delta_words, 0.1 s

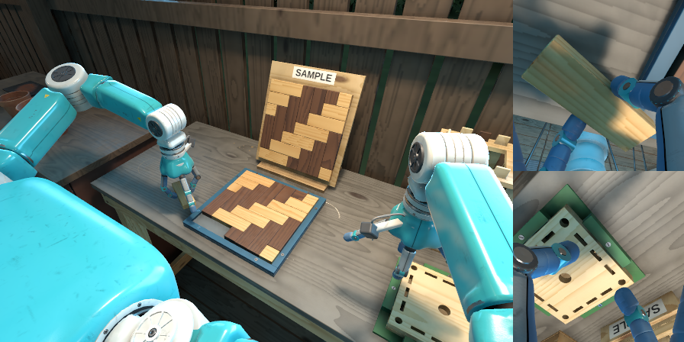R 235 438 310, 0 100 0, 48 0 87, 43, tips 0 -28 123, 93 0 112, 0 28 123, -94 0 110. L -221 525 608, -1 100 0, 88 0 48, 32, tips 0 22 124, 87 0 116, 0 -23 124, -87 0 116. Base. Camera 588, -2 60 80, 100 4 0

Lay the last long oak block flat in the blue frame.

R right 0 close 1t500500500i503500497m500501500r498500498 L right 33 down 1 near 34 ccw 9 close 15t500496499i501500500m500507498r500500500 B500500500
